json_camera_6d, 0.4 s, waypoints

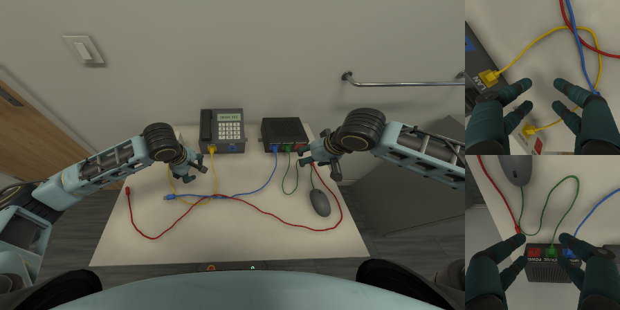R 268 13 529, 3 29 96, -100 4 2, 44, tips 19 -30 131, 19 30 131, -19 30 131, -19 -30 131. L -145 51 556, 7 36 93, -45 84 -29, 28, tips 19 22 131, 19 -22 131, -19 -22 131, -19 22 131. Base. Head -2 53. Camera 571, 0 -60 -80
{"right": {"position": [0.268, 0.013, 0.529], "rotation": [0.036, 0.955, -0.293, -0.999, 0.043, 0.018], "gripper": 0.044, "thumb": [0.019, -0.030, 0.131], "index": [0.019, 0.030, 0.131], "middle": [-0.019, 0.030, 0.131], "ring": [-0.019, -0.030, 0.131]}, "left": {"position": [-0.145, 0.051, 0.556], "rotation": [0.892, 0.396, -0.220, -0.448, 0.845, -0.293], "gripper": 0.028, "thumb": [0.019, 0.022, 0.131], "index": [0.019, -0.022, 0.131], "middle": [-0.019, -0.022, 0.131], "ring": [-0.019, 0.022, 0.131]}, "base": [0.000, 0.000, 0.000], "head": [-0.030, 0.925]}

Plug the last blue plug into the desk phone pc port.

{"right": {"position": [0.268, 0.013, 0.529], "rotation": [0.036, 0.955, -0.293, -0.999, 0.043, 0.018], "gripper": 0.043, "thumb": [0.019, -0.030, 0.131], "index": [0.019, 0.029, 0.131], "middle": [-0.019, 0.030, 0.131], "ring": [-0.019, -0.030, 0.131]}, "left": {"position": [-0.185, 0.091, 0.537], "rotation": [0.997, -0.075, -0.002, 0.060, 0.813, -0.579], "gripper": 0.028, "thumb": [0.019, 0.023, 0.131], "index": [0.019, -0.023, 0.131], "middle": [-0.019, -0.022, 0.131], "ring": [-0.019, 0.022, 0.131]}, "base": [0.000, 0.000, 0.000], "head": [-0.032, 0.923]}
